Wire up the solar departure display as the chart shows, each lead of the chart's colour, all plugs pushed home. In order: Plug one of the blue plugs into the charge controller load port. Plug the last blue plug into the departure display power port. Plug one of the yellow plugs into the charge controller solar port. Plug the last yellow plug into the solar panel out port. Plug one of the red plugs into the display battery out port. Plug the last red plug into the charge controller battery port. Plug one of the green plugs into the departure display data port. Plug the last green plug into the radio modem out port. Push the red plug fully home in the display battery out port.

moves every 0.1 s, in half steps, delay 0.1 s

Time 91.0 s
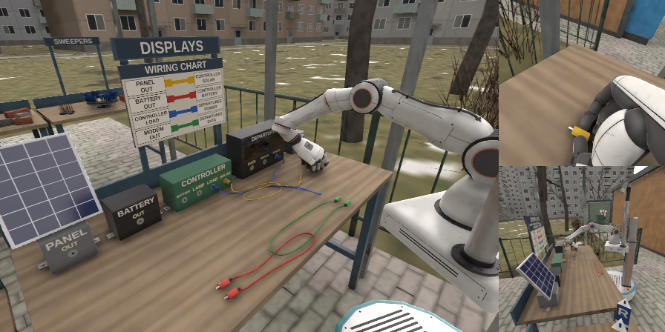C526 R579648545517590539586506449002t524550655i525583656m509562605r486557594l469556584e597545462

Rt501509496i501492497r500500496
R502498498m500500495r500500496l501501496
R500488498t501508497i501493498m500500495r500500496l501501497
R500474498m500500496r500500496l500501497
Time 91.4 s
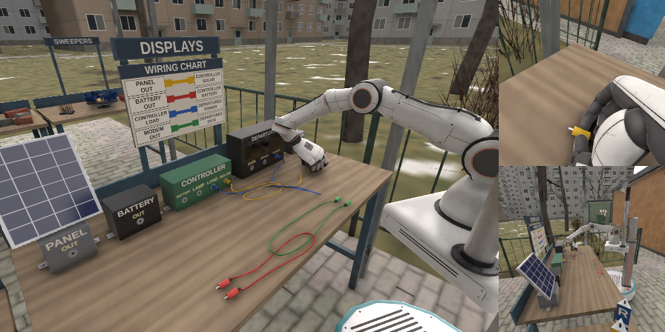C526 R579648545517590539586506449000t524552653i526582655m509562600r486557590l470557580e597545462

R502460500t501505498i501495498m500500496r500501496l500501497
R504454498t501502500i501497499m500500496r500501496l500501497
R502452500m500500496r499501496l500501497
R502454500m500501496r499501496l500501497
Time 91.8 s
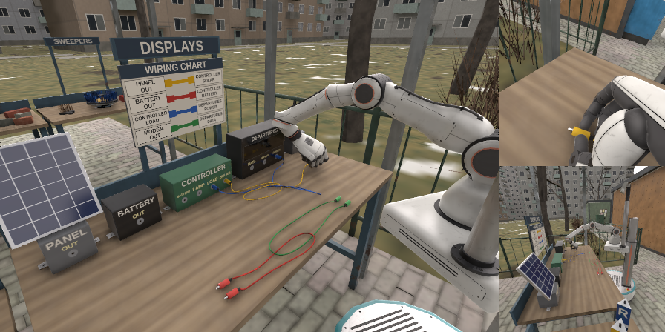C526 R579641545516590539586507449000t524552654i526582656m509562594r486558584l470558576e598540461

R502472498t501504498i500496498
Rt501503498i500497498m500502498r500502498
Rl500500499
Rr500502499
